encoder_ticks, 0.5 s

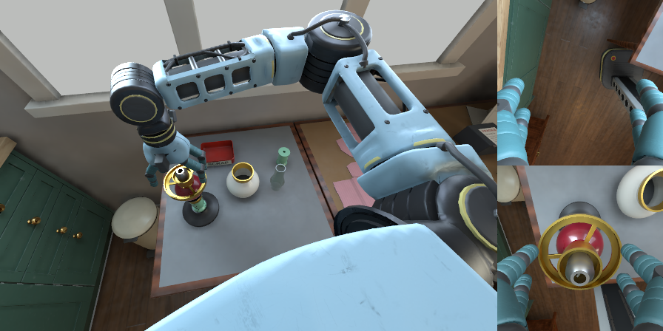R joints 101 20 -96 103 99 -86 -164, 403 -3 234, 0 0 -100, -40 -92 0, 85, tips 19 -51 131, 19 50 131, -19 50 132, -19 -65 131. L joints 29 134 -13 102 -47 102 -90, 299 458 461, 0 0 -100, 0 -100 0, 112, tips 19 66 131, 19 -66 131, -19 -66 131, -19 66 131. Torso joints 758. Base. Head -28 56. Camera 115 -32 626, 49 -27 -83, -47 -88 0
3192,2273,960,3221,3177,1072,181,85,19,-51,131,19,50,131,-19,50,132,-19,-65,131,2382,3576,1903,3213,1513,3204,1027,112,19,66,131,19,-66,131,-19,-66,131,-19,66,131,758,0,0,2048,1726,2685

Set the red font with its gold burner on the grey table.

3192,2273,960,3220,3178,1070,180,52,19,-35,131,19,37,131,-19,32,132,-19,-65,131,2383,3576,1902,3214,1513,3204,1027,112,19,66,131,19,-66,131,-19,-66,131,-19,66,131,758,0,0,2048,1728,2685
